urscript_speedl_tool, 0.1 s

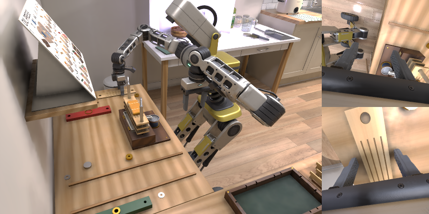R -235 719 1241, 0 100 0, 36 0 -93, 74. L 143 516 778, 0 100 0, -93 0 -37, 67. Base. Camera 1539, 1 56 83, 100 -2 0

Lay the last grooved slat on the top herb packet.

speedl(in_tool([0.002, -0.004, 0.012, 0.00, 0.00, 0.00]), a=5) # right
rq_move(84) # right
speedl(in_tool([0.000, 0.000, 0.000, 0.00, 0.00, 0.00]), a=5) # left
rq_move(99) # left
set_base([0.000, 0.000, 0.00])
